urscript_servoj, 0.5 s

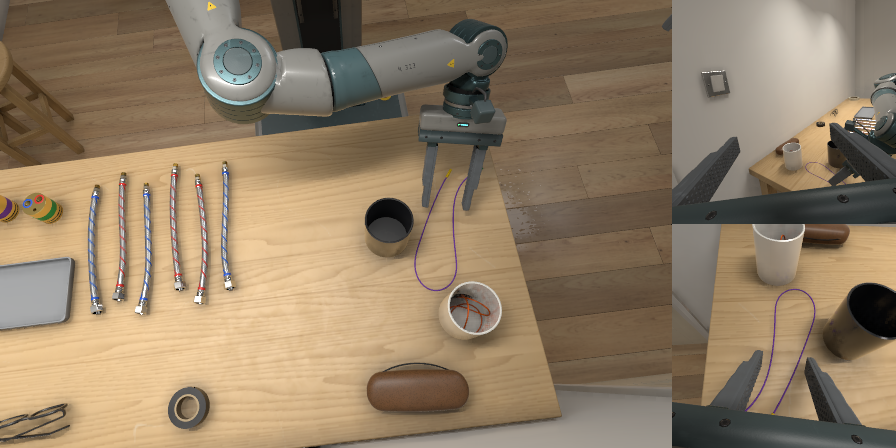R joints 71 -12 -100 87 39 -99 -66, 572 186 31, 57 -13 -81, -22 -98 0, 60. L joints 5 45 38 102 -64 79 -47, 536 481 316, 63 -77 -7, -77 -64 2, 128. Torso joints 711. Camera 853 -1 751, -34 -2 -94, 11 99 -6
servoj([1.2471, -0.2161, -1.7391, 1.5145, 0.6861, -1.7222, -1.1571]) # right
rq_move(135) # right
servoj([0.0900, 0.7874, 0.6652, 1.7791, -1.1215, 1.3774, -0.8210]) # left
rq_move(0) # left
set_torso([0.711])

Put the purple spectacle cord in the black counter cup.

servoj([1.2348, -0.2165, -1.7452, 1.4961, 0.6805, -1.7018, -1.1621]) # right
